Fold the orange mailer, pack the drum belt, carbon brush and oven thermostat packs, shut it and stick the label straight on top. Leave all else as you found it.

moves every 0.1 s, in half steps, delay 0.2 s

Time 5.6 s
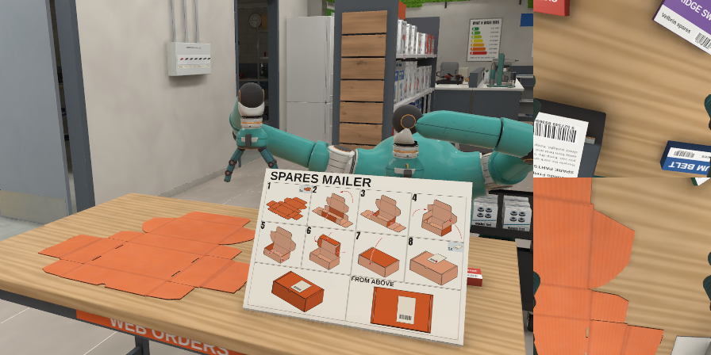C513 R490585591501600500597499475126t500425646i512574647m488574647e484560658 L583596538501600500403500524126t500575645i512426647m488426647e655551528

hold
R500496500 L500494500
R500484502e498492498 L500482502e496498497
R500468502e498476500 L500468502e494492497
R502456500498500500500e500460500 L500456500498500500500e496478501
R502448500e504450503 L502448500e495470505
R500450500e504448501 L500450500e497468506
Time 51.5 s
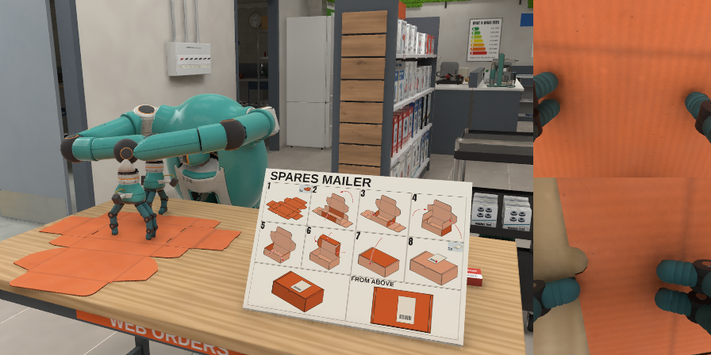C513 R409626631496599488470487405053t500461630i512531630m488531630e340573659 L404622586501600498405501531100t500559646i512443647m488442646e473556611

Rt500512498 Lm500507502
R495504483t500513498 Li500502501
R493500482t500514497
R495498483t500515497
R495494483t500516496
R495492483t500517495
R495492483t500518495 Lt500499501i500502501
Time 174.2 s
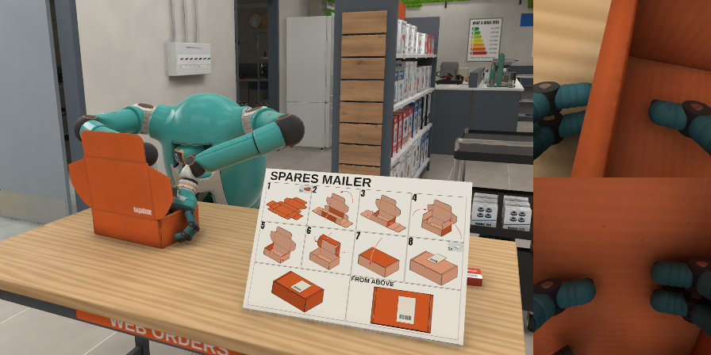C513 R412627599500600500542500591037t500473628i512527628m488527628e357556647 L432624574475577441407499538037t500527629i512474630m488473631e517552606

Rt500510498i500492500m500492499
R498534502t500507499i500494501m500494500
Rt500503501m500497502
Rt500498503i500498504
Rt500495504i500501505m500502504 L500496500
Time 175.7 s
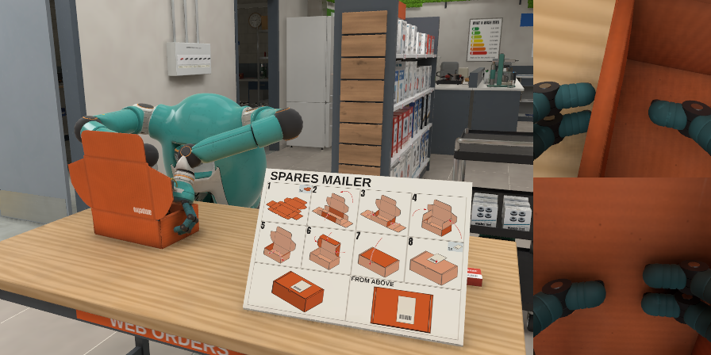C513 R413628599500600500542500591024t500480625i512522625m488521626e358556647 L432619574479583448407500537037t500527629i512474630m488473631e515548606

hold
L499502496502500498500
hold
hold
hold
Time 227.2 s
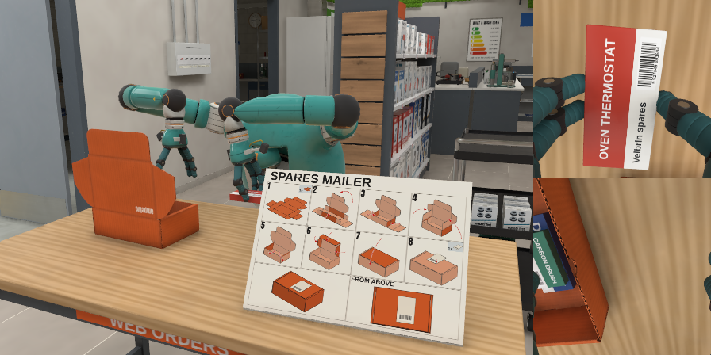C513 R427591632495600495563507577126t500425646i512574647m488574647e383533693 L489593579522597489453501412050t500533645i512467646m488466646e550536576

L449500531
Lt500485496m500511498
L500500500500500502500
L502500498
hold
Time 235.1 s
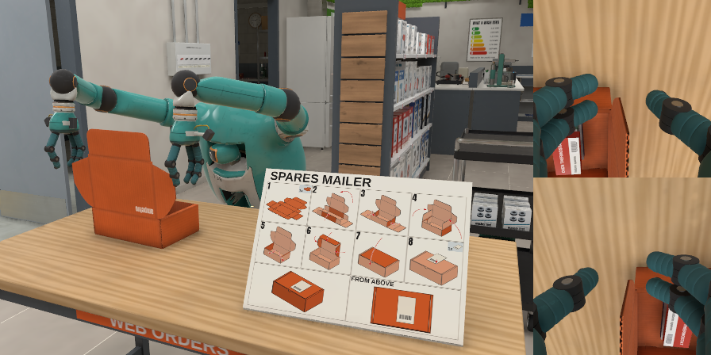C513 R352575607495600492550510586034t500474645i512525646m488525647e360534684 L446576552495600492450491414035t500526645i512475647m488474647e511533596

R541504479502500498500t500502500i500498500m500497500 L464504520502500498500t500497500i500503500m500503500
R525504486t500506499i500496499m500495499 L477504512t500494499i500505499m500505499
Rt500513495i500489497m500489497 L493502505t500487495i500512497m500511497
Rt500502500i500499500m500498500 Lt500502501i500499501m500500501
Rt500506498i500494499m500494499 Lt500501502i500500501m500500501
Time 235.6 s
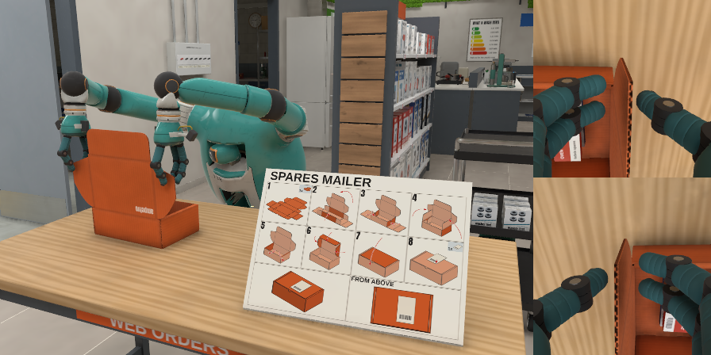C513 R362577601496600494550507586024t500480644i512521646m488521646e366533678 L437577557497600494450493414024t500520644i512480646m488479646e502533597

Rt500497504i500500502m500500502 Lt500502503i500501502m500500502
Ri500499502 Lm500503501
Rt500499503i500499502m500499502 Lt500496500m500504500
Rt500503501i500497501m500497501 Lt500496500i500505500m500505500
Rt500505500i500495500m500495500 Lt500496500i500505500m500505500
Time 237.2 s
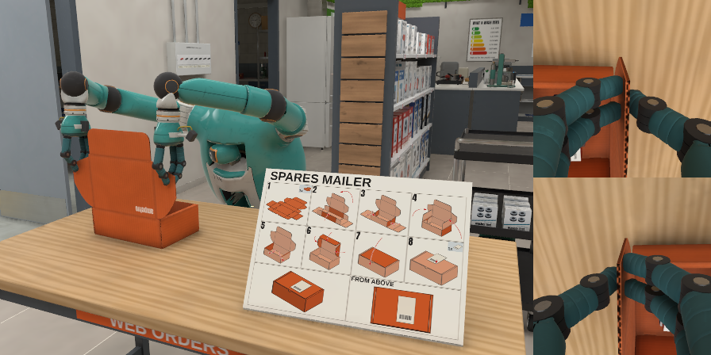C513 R362577601496600494550507586000t500493645i512507646m488507646e365533678 L437577558497600494450493414000t500508644i512494646m488494646e503533597

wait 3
R502500500500504500500 L500498502500498500500
R505500507503516496500 L502500509502486500500
R510500514505528495500 L507500516506472499500
R513500517505534495500 L508500520507466497500
R513502517505536495500 L507502520506466499500
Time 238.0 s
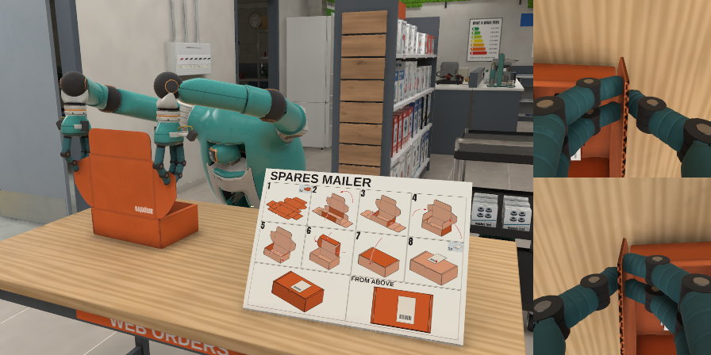C513 R363577602497600495555506584000t500493645i512507646m488507646e365533678 L437577558497600494454494411000t500508644i512494646m488494646e503533597

R515502515501536496500 L507502520502464500500
R516502513496536499500 L506502521500464502500
R516500513496536501500 L504500521497464504500
R518500514496536499500e488490520 L502502521497464504500
R518502512494536499500 L502502523497464506500
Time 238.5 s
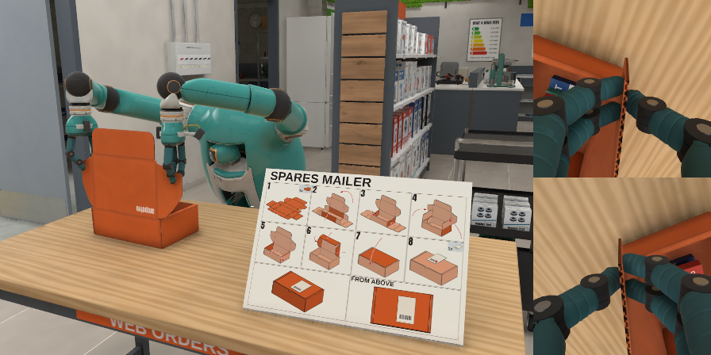C513 R366577606498600497579503561000t500493645i512507646m488507647e362534681 L440577563498600497486496401000t500508644i512495646m488494646e507533596

R518502512492534500500 L500502522497466506500
R520502512492534500500 L500504522497466506500
R519502510494536499500 L498504522497464507500
R519502508494536497500 L498504520497464507500e516490501
R519502506494536497500 L496504520499464506500
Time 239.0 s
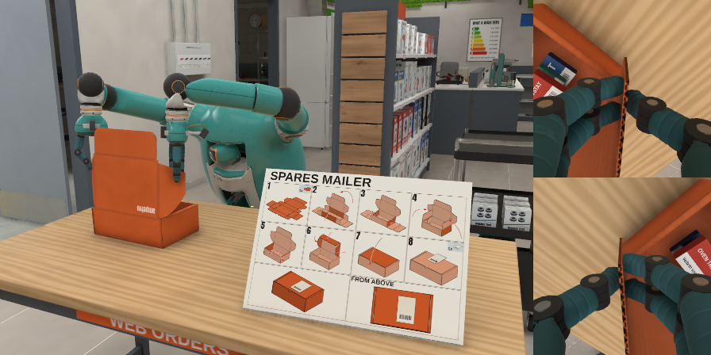C513 R370578610496600492594507534000t500493645i512507646m488507647e359532687 L440578568496600493516493402000t500508644i512495646m488494646e513532596

R518502503494536497500 L494504519499464506500
R518502501494536497500e499492508 L495504517499464506500
R518502501494536497500e502490502 L493504515501466506500
R516500501494536497500 L491504515501466506500
R516502499495536495500 L491504515501464504500
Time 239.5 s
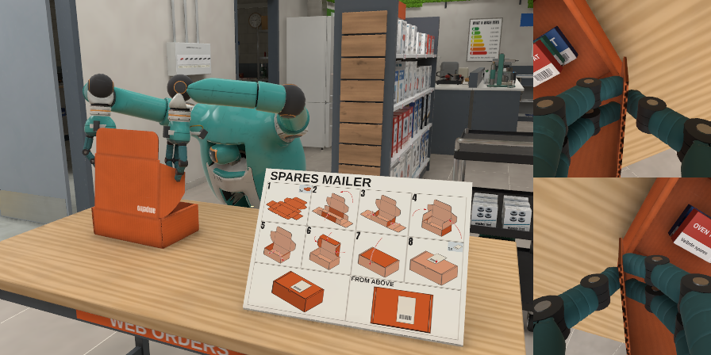C513 R375579611493599488600506497000t500493645i512507646m488507647e358531689 L439578574493599488552493415000t500508644i512495646m488494646e516530596

R517500497495536495500 L489504514501464504500
R515502497495534495500t500527483m500476486 L490504512501466506500
R515502497495534495500 L492504513500466508500
R516504501493534497500 L493508515498466510500
R517508505486532501500 L494512519492470511500i500520489m500521488
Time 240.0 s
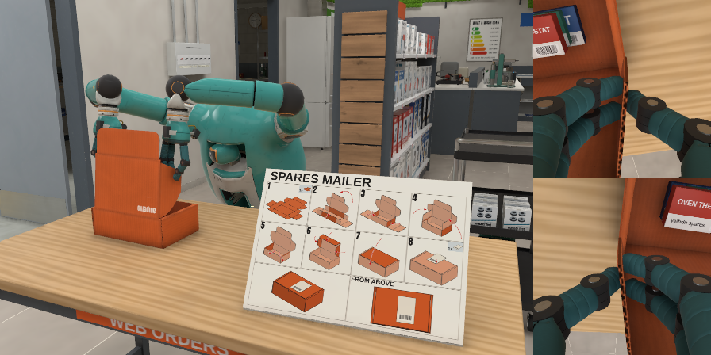C513 R380579611492599486594503466000t500493645i512507646m488508647e358531689 L437579577492599486576497435000t500508644i512495646m488494646e515529596

R516514513479522506500e485494528 L504518523483480513500
R516520521475510512500e482494533 L510524524477490516500
R512518521478504510500e485500528 L511524518479496514500
R508514514484502507500e488500522 L510520514486500510500
R506512509488500508500e492502513 L503520515489504504500e510530492
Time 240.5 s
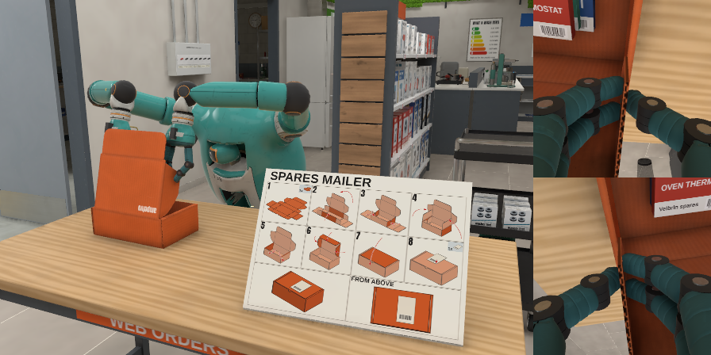C513 R384582613485596474582498444000t500493645i512506646m488508647e355530693 L436581582486596474590502456000t500508644i512495646m488494646e520528596

R506510509488500508500e497504506 L499520516487506504500e498586477
R506514511488500508500e492504513 L506520511486502508500e499632473
R508518514482498511500 L515524507481498513500e501638484
R510528520475498516500 L516534513473500515500e505638495
R512536523470498519500 L515542515466500516500e505626505
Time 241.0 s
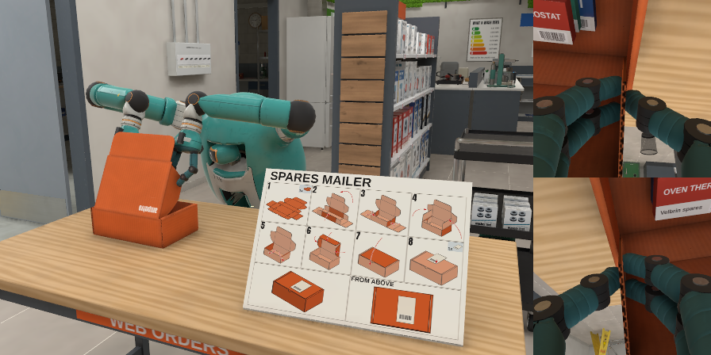C513 R386586616476588460582497443000t500493645i512507646m488507646e353531697 L438585587476589460589503454000t500508644i512494646m488494645e523545592

R510538520470498519500 L514542513466500516500e510608512
R509538518470500519500 L512544510466500516500e515592517
R510538514472500519500 L510542510469500515500e519578518
R507524507481500513500 L507530507480500508500e514552513
L504512501491500502500
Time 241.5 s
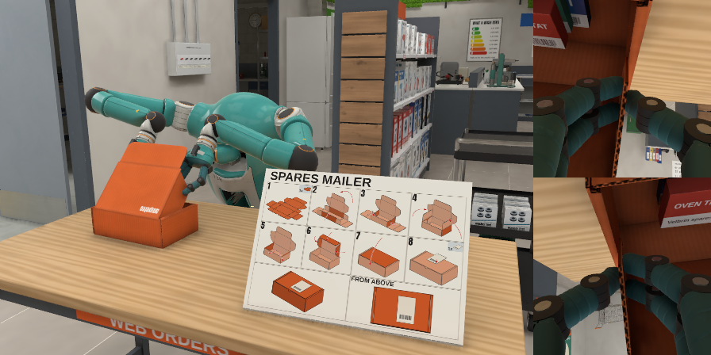C513 R388594621465572440584496446000t500493645i512507646m488507646e350537699 L441593590464572440588505453000t500508644i512495646m488493646e526575594

hold
R500500500500500500500
hold
Rt500522487i500483491m500480490 Lt500479488i500516492m500518491
Rt500509496i500493497m500492497 Lt500492496i500507497m500507497
Rt500499500i500501500m500501500 Lt500501500i500499500m500499500
Rt500498500i500502500m500502500 L500504498t500502500i500498500m500498500
Rt500497500i500503500m500503500 Lt500503500i500497500m500497500
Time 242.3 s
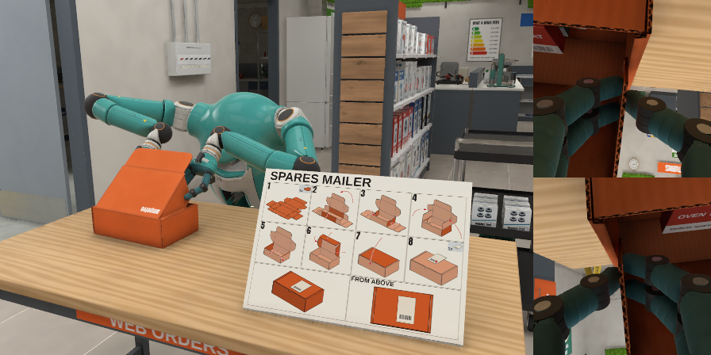C513 R389598622460561432585496447000t500493645i512507646m488508647e350541697 L442597592460561432588504452000t500508644i512494646m488493646e527582595

Rt500497500i500504500m500504500 Lt500504500i500496500m500497500
R500500500t500489500i500511500m500511500 Lt500512501i500487500m500488500
Rt500487499i500511500 Lm500489500
Rt500491500m500508500 Lt500507501
Li500496501
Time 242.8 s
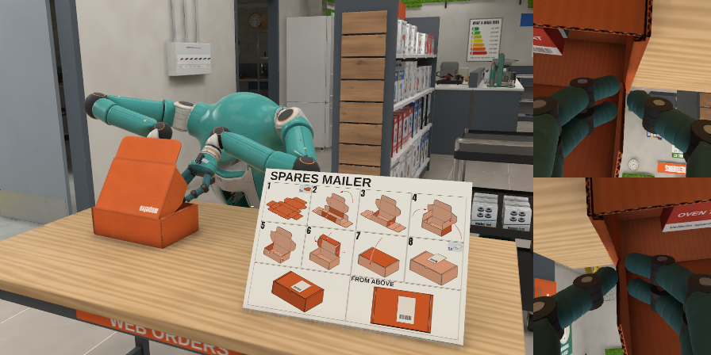C513 R389598622460561432585496447009t500486646i512512646m488513647e350541697 L442598591460562432588504452010t500514644i512488646m488488646e527582595

Lt500501501m500499501
Lt500501500
Ri500501500
hold
R500496502502500498500 L502498500
R507470516512498492500 L507484507502508488500
R515442529525498488500t500497500i500504500m500504500 L509468516504516476500
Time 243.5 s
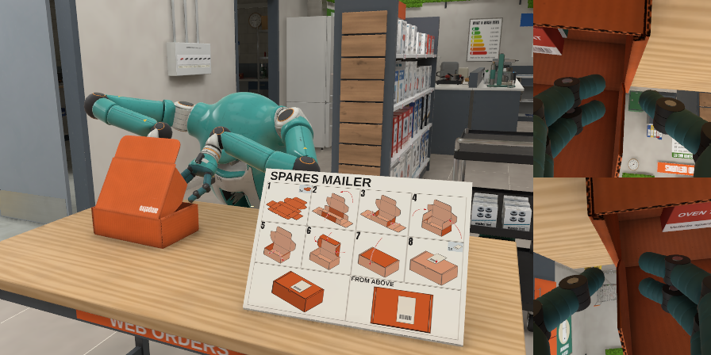C513 R389598622460561432585496447027t500477645i512521646m488521647e350541697 L442598591460562432588504452026t500522645i512479647m488479647e527582595

R512438535526494491500t500495500i500505500m500506500 L512460521506520471500
R502448533523490494500 L515460519506522469500t500503500i500497500m500497500
R486460530520482502500 L516464513505524472500t500511500i500488500m500488500
R474468528515474507500 L517472505505526474500t500519500i500480500m500480500
R471472525512470510500 L524482490504530480500
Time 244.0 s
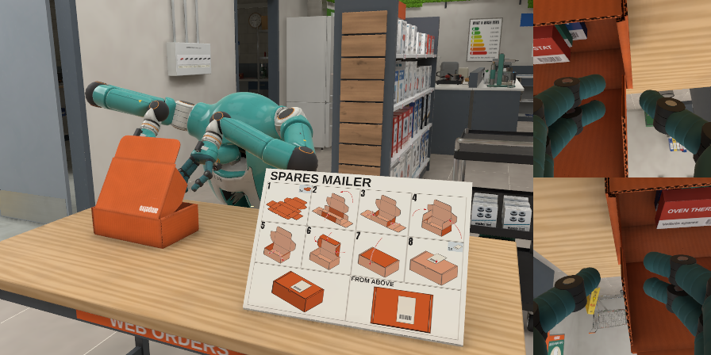C513 R391586629468576443587499450035t500473646i512525646m488525647e350530705 L445590595465572440579489440027t500523645i512479647m488479647e525573593

R474472522512470512500 L529488477505532487500
R483466515510472514500 L532494471504534489500
R494458509507472516500 L532496469502536490500
R506448499507472518500e509474506 L531498467500536492500e578482517
R516444493507474520500 L525498466499536494500
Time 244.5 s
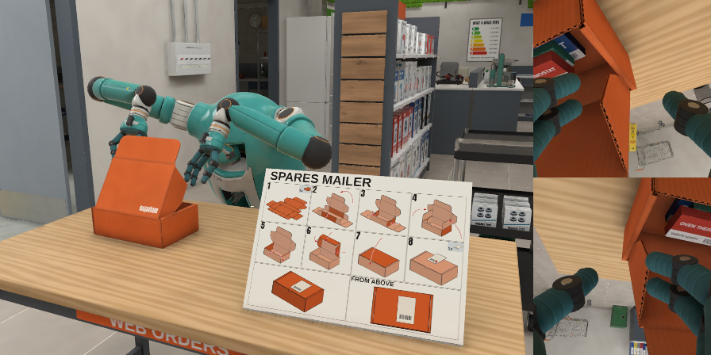C513 R385577636475580446596513475037t500472645i512526646m488527647e347527721 L452585593462580453555479419065t500541645i512460647m488460647e537566593

R522442490506474521500 L516500458501538494500
R524444490506474521500 L504504448501538494500
R525446488506474521500 L487508439499536496500
R527452485506474521500 L472512432498536498500
R534462480506474521500 L465514426498538498500
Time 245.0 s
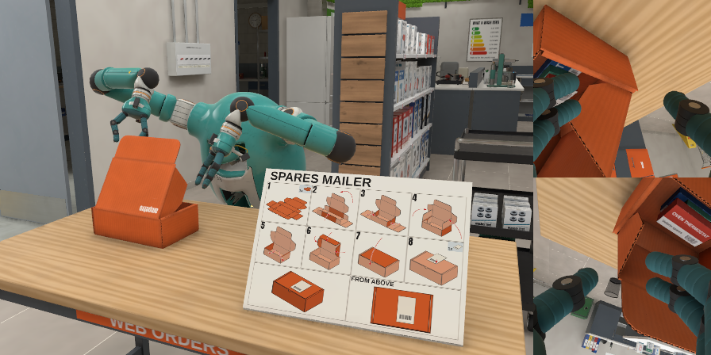C513 R389562634476579444595531502037t500472645i512526646m488527647e350520719 L457585582454583469522477405066t500542645i512459647m488459647e553564597

R539474479508476522500 L461514426496538499500
R543486476508476522500e531474453 L461514426496536499500
R548492472508476522500e534474451 L461514428496536501500
R550496473508476524500 L460514431495536503500
R550500473508476524500 L457516437495534503500
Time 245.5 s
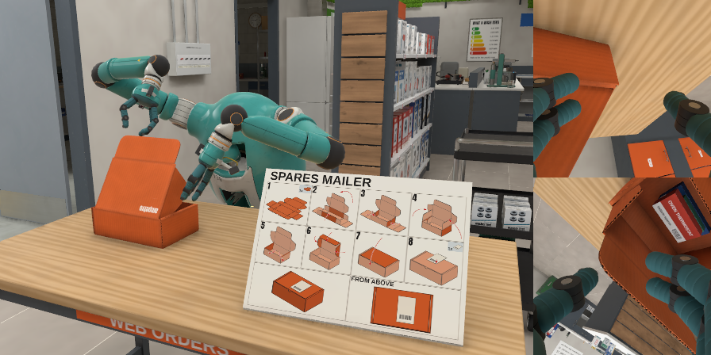C513 R398553629474579444585546525037t500472645i512526646m488527647e357513708 L448589564448584485491477403066t500542645i512459647m488459647e543568594

R550500471508476522500 L448522454498526500500
R550498471508476522500 L438526470503514496500
R552498473508476522500 L427530486503506493500
R552498471508476522500 L421530499504504491500
R550498471508476522500e550484461 L420524516
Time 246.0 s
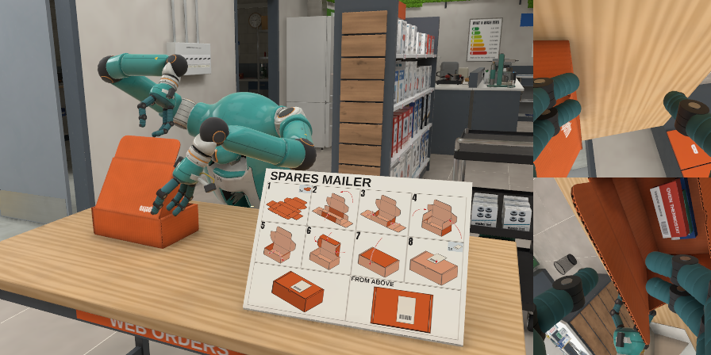C513 R413552620469577444562561550037t500472645i512526646m488527647e368509693 L434595548445584501462477410066t500542645i512459647m488459647e521568592

R548500472508478522500 L423518530500500498500
R532500484506486513500 L429514542
R511500494 L435510543
L450512541
L469512537
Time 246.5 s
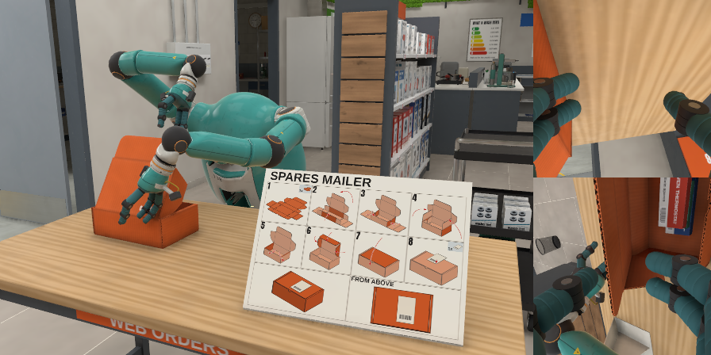C513 R425552614466576444539565565037t500472645i512526646m488527647e380505683 L414601553449586505459481411066t500542645i512459647m488459647e500566596

R502500500 L486508520
L497504507
hold
hold
R489502484502498500500
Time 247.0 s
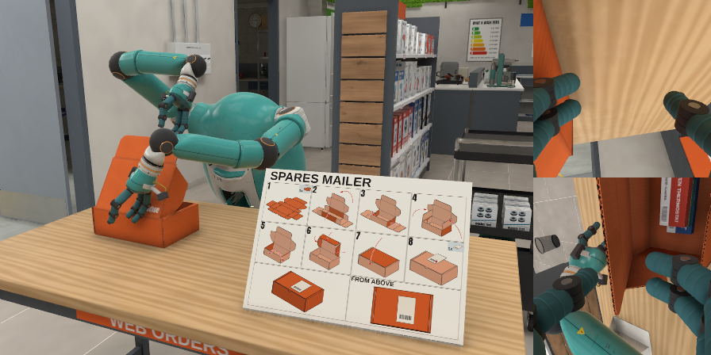C513 R425552613467576444539565565037t500472645i512526646m488527647e380505682 L405604561449586504460481411065t500542645i512460647m488459647e497568597

R480504468504498499500t500504500i500496500m500495500 Li500498499
R478514465500500498500t500505500
R483526470496500501500t500502500i500499500m500498500
R486534477493500505500t500508498i500495499m500494498 Li500497500
R489534482493500505500t500502500i500498500m500498500
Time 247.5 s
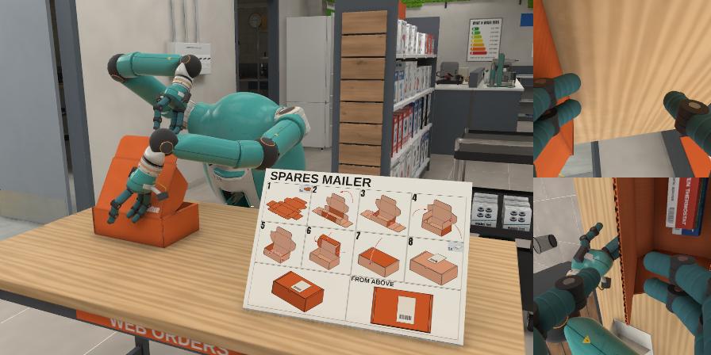C513 R422553608468577445539564566032t500475645i512524646m488524647e379508681 L405604561449586505459481411065t500542645i512460646m488459647e497568597

R494522489495500503500t500507498i500495499m500494498
Rt500498501i500500501m500501501 Li500497500
R500500500
Rt500501501i500498501m500498501
Rt500504500i500495500m500495500
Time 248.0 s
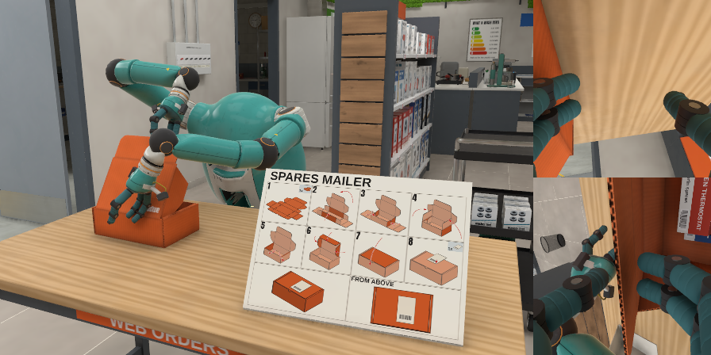C513 R420560604465573442537568564022t500481644i512520646m488519646e378511679 L405604561449586505459481411065t500542645i512460646m488459647e497568597

Ri500494500 Li500497500
Rt500505500i500494500m500495500 Li500497501
Rt500504500i500495500m500495500
Rt500504500i500494500m500495500
Rt500504500i500494500m500495500
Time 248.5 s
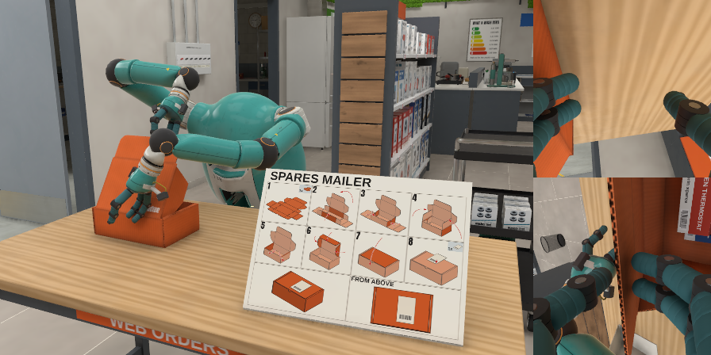C513 R420560604465573441537568563013t500484645i512515647m488515647e378512679 L405604561449586505459481411066t500542645i512459647m488459647e497568597

Rt500504500i500494500m500495500
Rt500504501i500494500m500495500
Rt500504501i500495500m500495500
Rt500504498i500495498m500496498 Li500498499
Rt500515491i500488493m500488494
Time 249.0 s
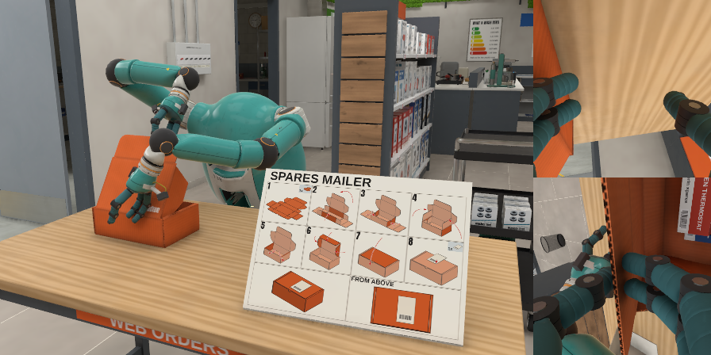C513 R420560604465573441537568563001t500489646i512507648m488508647e378512679 L405604561449586505459481411066t500542645i512458647m488459647e497568597

Rt500525484i500480488m500481489
Rt500528482i500478487m500479488 Li500499500
hold
Rm500480489
hold
Li500501500
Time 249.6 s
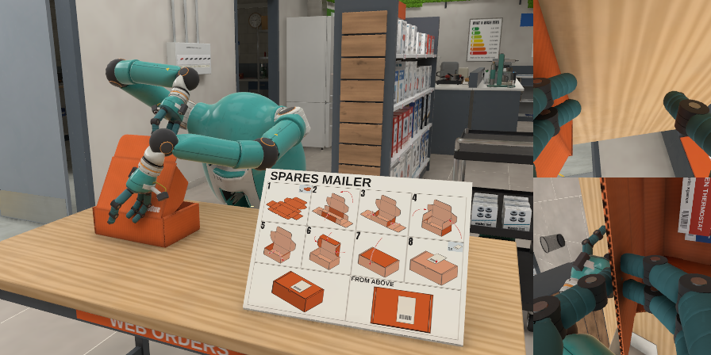C513 R419560604465574442537568564000t500491644i512505646m488506646e378512679 L405604561449586505459481411067t500542645i512457647m488459647e497568597

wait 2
Li500501500
hold
R502502502496500501500
R504510509484500507500
R510518514473500515500e509494498
R511524518468502518500e518494489
R509526516468502518500
R508528514468500520500
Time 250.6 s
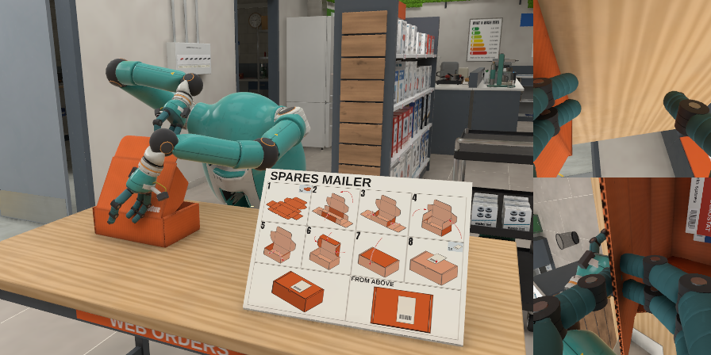C513 R420561605461564434532577555000t500491644i512505646m488506645e378511679 L405604561449586504460481411066t500542645i512458647m488459647e497568597

R508530514468500520500
R506534511468502518500
R504538509468502518500i500480490m500482491
R505540507472500517500e550518461
R503542505479500512500e561512467 Li500496500
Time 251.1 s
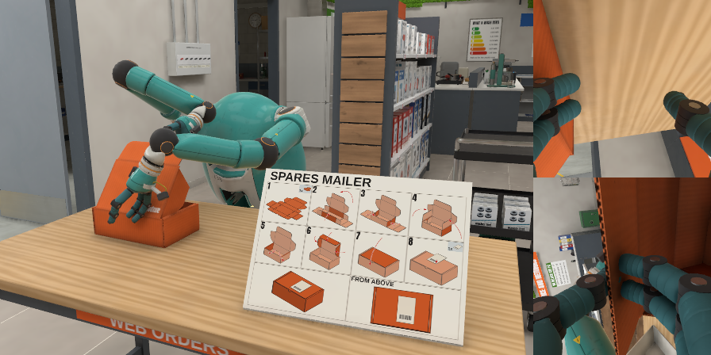C513 R423566610452533419517594528000t500490645i512505645m488505645e386513672 L405603561449586504460481411065t500542645i512461647m488459647e497568597

R500546502488502508500e552508473 Li500493500
R496550497t500522488i500486493m500487494e541510479 Li500492500
R493548493t500507497i500495498m500495498e521514484 Li500490500
R492542488504502499500t500498501i500500499m500500499e508520487 Li500489500
R494532491507502497500t500496501i500501499m500501499 Li500488500
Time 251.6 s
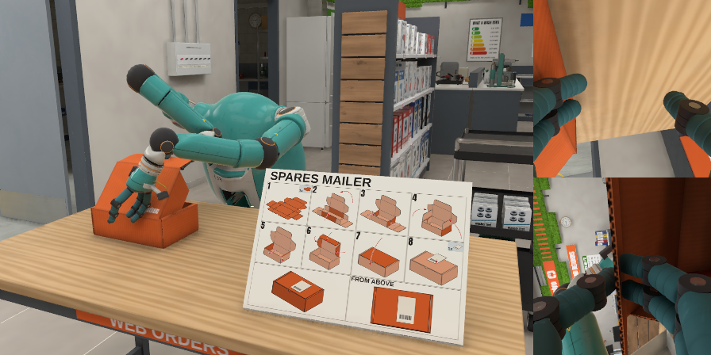C513 R425575613450513414507599511000t500491644i512505646m488505645e399516663 L405603561449586504460480411063t500542645i512465646m488459647e497568597

R493522493507500495500t500495501i500502499m500502499 Li500488500
R495518493509500496500t500495500i500503499m500503499 Li500488500
R497518495509500496500t500487501i500515501m500514501 Li500488500
R497516495509500496500t500484500i500516501m500515501 Li500487499
R495518495511500496500t500485500m500513501
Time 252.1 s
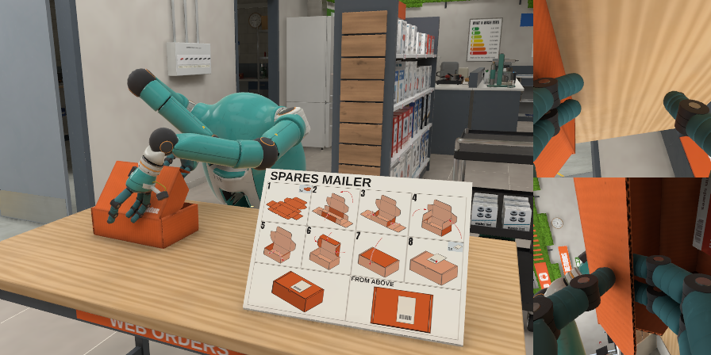C513 R424582611451517415509599515005t500486645i512507645m488508645e399520662 L405603561449586504460481411064t500542645i512462647m488459647e497568597

R495518495509502496500t500490500m500507501 Li500487499
R497516495509502496500i500503500
R497516495509500496500
R495516495509500496500t500502500
R495514495t500505501m500501500
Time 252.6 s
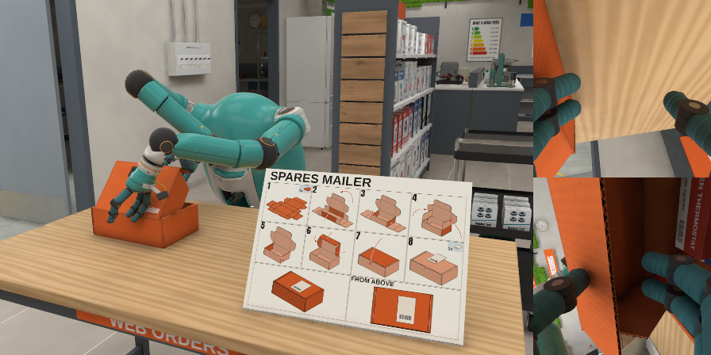C513 R424586611451525416513597522040t500466645i512523646m488523646e397521662 L405603561449586504460481411065t500542645i512460647m488459647e497568597

R497508495t500507501 Li500488499
R496506497504500499500t500508500 Li500487499
Rt500509500
R498504498t500509499
Rt500508499
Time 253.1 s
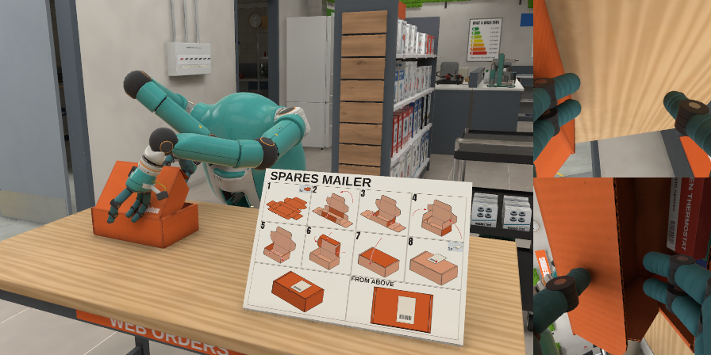C513 R424588611452530417515596526040t500467646i512524646m488524647e396521662 L405603561449586504460481411065t500542645i512460647m488459647e497567597

Rt500507499
hold
R498506498t500506499 L503502507
R498510500507502497500 L513484519i500489499
R500516502509500496500 L523468531
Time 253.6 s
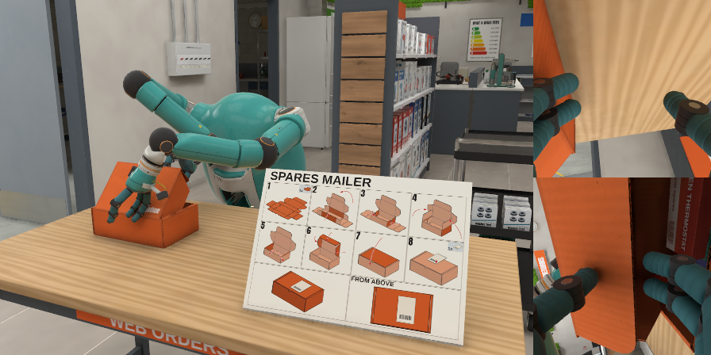C513 R424588611452530417515595526035t500473646i512524646m488525647e396521663 L405603561449586504460481411066t500542645i512459647m488459647e497567597

R502518502509500496500 L526462535
R500518500509500496500 L525460539500500498500
Rt500502500 L523460539
R498512498507502497500 L522464537i500493500
R503526505511502494500t500500501 L519484530i500496500
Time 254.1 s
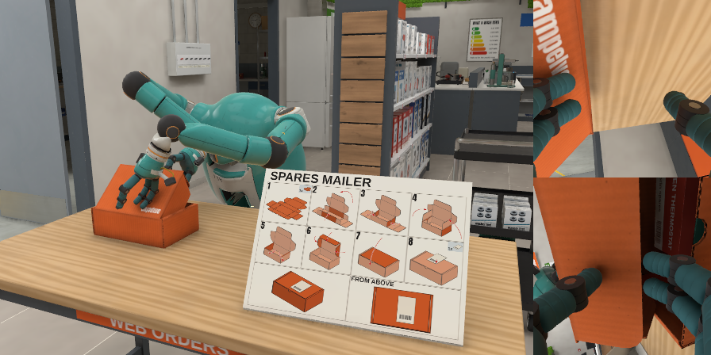C513 R424591612453535419518594530032t500476645i512524646m488525647e395522663 L410594568449586504460480411068t500542645i512455646m488459647e504566594

R506542509516500493500 L516502525i500497500
R504550509t500499501 L514512525i500497500
R503554507 L514512523i500497500
R503552507t500497501 L512514521i500497500
R504546511t500497500 L510518520
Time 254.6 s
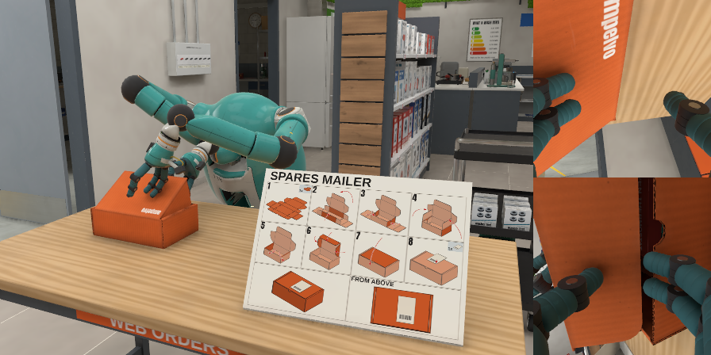C513 R426598614455543422522590537031t500477645i512524646m488525647e394526661 L415590577450586504460480411067t500542645i512456646m488459647e511567593

R508520522t500497500 L510524522i500491501
R512488535502500498500t500498500e512486500 L510528524i500486502
R505470540507500493500t500499500e489468514 L509528528i500483502
R494462533513500486500t500501500 L507520528i500486501
R478456529518498481500m500497500 L505528525i500484501
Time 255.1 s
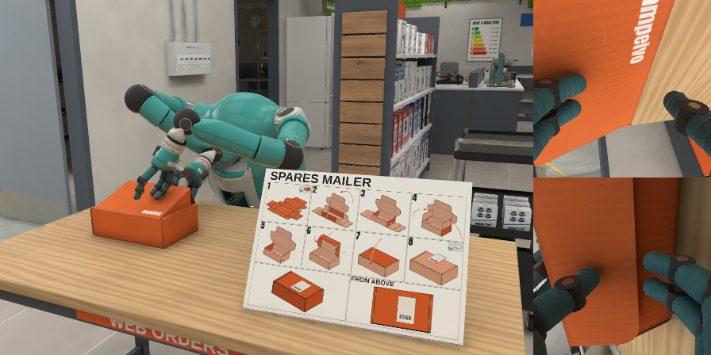C513 R428605620455544422522590538035t500473645i512525646m488525647e398531658 L417594582450586504460481411064t500542645i512464646m488459647e515570593

R469452525518498479500m500495499 L504532523i500481501
R465450524519498477500i500496499m500491498 L505536519i500477502
R467454526522498478500i500499500m500493499 L502528513i500483500
R467458526522498478500m500498500 L502526511
R461464523522498478500 L502532511
